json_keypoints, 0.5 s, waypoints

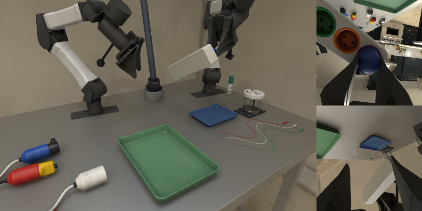R 174 -140 193, 28 63 -73, -87 49 8, 75. L 325 86 269, 29 -85 -44, 95 30 5, 35. Camera 856 -334 386, -83 35 -43, 38 92 0
{"right": {"points": [139.8, -215.3, 280.5, 214.8, -163.2, 189.5, 132.6, -117.0, 197.3]}, "left": {"points": [289.4, 187.4, 322.2, 351.0, 94.0, 270.6, 298.3, 77.2, 267.9]}}

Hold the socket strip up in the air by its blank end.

{"right": {"points": [161.7, -171.8, 265.0, 268.6, -176.7, 192.9, 203.6, -119.5, 154.8]}, "left": {"points": [357.8, 135.6, 316.7, 415.7, 76.5, 226.9, 383.1, 46.6, 236.9]}}
